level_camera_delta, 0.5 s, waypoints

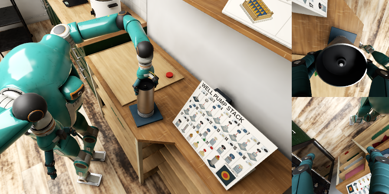R -277 595 283, 0 100 -1, 10 1 99, 126, tips 0 -75 146, 12 74 147, -12 74 147. L -5 713 686, 1 100 0, -82 1 -57, 86, tips 0 55 145, 12 -48 146, -12 -49 147. Base. Camera 1730, 0 75 66, 100 1 0

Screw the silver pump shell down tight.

R500500500501500500500 L498500498500624499485t500472498i500523499m500522498 B500500500
